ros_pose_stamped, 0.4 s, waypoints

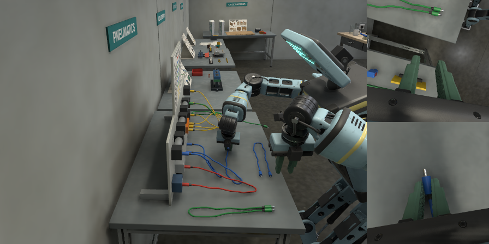R 513 -168 23, -8 -49 -87, -99 17 0, 12. L 407 416 277, 2 -25 -97, -100 -5 -1, 26. Base. Camera 655 1172 761, 6 -91 -40, -100 -6 -2
right_pose: {position: {x: 0.5129, y: -0.1678, z: 0.0226}, orientation: {x: 0.623, y: -0.740, z: 0.166, w: 0.194}}
right_gripper: {position: 0.0123}
left_pose: {position: {x: 0.4074, y: 0.4159, z: 0.2768}, orientation: {x: 0.719, y: -0.683, z: 0.094, w: 0.085}}
left_gripper: {position: 0.0256}
base: {forward: 0.0000, left: 0.0000, turn_left: 0.000}

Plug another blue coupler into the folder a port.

right_pose: {position: {x: 0.5318, y: -0.1862, z: 0.1597}, orientation: {x: 0.761, y: -0.597, z: 0.202, w: 0.154}}
right_gripper: {position: 0.0000}
left_pose: {position: {x: 0.4071, y: 0.4159, z: 0.2773}, orientation: {x: 0.719, y: -0.683, z: 0.095, w: 0.085}}
base: {forward: 0.0001, left: 0.0000, turn_left: 0.000}
